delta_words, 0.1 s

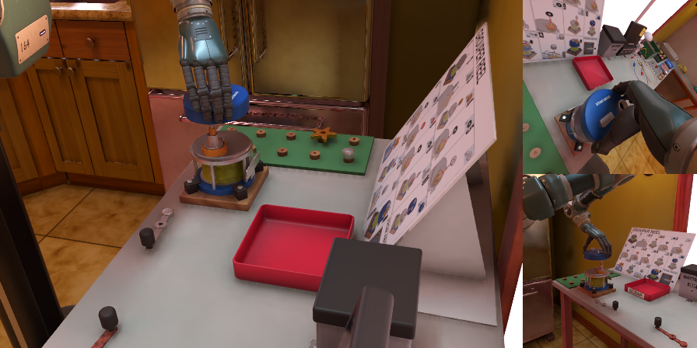R -98 373 864, 0 100 0, 24 0 -97, 96, tips 16 -17 120, 21 107 123, 5 106 125, -12 102 122, -28 100 104. Base. Camera 554, -3 52 85, 100 6 0

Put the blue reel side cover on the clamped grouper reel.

R down 14 tipaway 0 close 2t497512502i498488503m501485501r501493501
